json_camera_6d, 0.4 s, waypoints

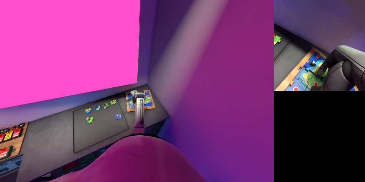R -34 95 957, -4 66 75, -22 -73 64, 18, tips 20 30 148, 20 82 150, 8 52 89, -14 48 79. Base. Head 9 50. Camera 868, 0 -65 -76
{"arm": {"position": [-0.034, 0.095, 0.957], "rotation": [-0.974, 0.141, -0.179, -0.224, -0.734, 0.641], "gripper": 0.018, "thumb": [0.020, 0.030, 0.148], "index": [0.020, 0.082, 0.150], "middle": [0.008, 0.052, 0.089], "ring": [-0.014, 0.048, 0.079]}, "base": [0.000, 0.000, 0.000], "head": [0.150, 0.868]}

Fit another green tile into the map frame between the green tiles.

{"arm": {"position": [-0.134, 0.156, 0.906], "rotation": [-0.902, 0.375, -0.215, -0.427, -0.692, 0.582], "gripper": 0.017, "thumb": [0.020, 0.030, 0.148], "index": [0.020, 0.081, 0.150], "middle": [0.007, 0.052, 0.089], "ring": [-0.014, 0.048, 0.080]}, "base": [0.000, 0.000, 0.000], "head": [0.150, 0.868]}
